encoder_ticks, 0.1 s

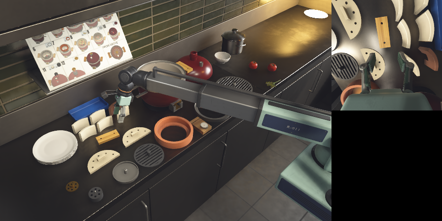R joints -25 91 214 214 14 -79 -50, 873 446 109, 8 31 -95, 96 -28 -1, 58. Torso joints 715. Base. Camera -44 955 1028, 56 -50 -65, -67 -75 0
1763,3086,214,214,2212,1145,1479,58,715,0,0,2048

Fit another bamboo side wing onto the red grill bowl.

1749,3052,221,221,2232,1178,1428,58,715,0,0,2048
